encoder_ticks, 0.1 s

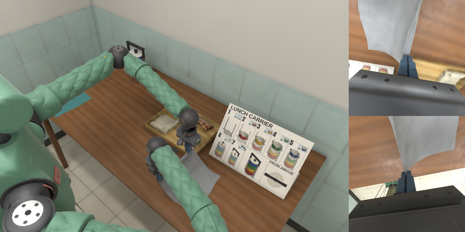R joints 85 41 -95 132 81 -86 70, 534 -71 893, 0 0 -100, 37 -93 0, 2. L joints 95 29 -102 106 90 -79 -81, 721 5 910, 1 0 -100, -37 93 0, 2. Torso joints 637. Base. Camera 275 -745 1931, 33 66 -68, 89 -45 -1
3015,2513,964,3552,2967,1064,2846,2,3126,2380,882,3258,3074,1150,1122,2,637,0,0,2048

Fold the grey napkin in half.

3009,2488,957,3550,2958,1068,2870,4,3122,2401,878,3276,3066,1153,1119,4,640,0,0,2048
